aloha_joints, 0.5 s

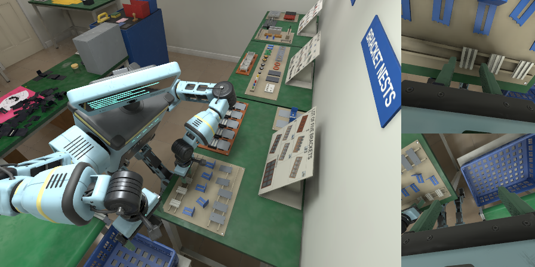R joints 4 136 41 99 131 -88 35, 469 -312 311, 0 0 -100, 0 -100 0, 110. L joints 133 12 -109 118 -86 70 113, 361 5 47, 0 0 -100, 17 -99 0, 46. Torso joints 365. Base. Camera 729 -397 923, -39 56 -73, 84 54 -3
[2.324, 0.214, -1.894, 2.059, -1.495, 1.227, 1.965, 0.42, 0.069, 2.376, 0.709, 1.724, 2.279, -1.542, 0.606, 1.00, 0.365, 0.000, 0.000, 0.000]

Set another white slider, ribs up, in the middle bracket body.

[2.282, 0.201, -1.931, 2.045, -1.550, 1.203, 1.985, 0.42, 0.069, 2.376, 0.709, 1.724, 2.279, -1.542, 0.606, 1.00, 0.365, 0.000, 0.000, 0.000]
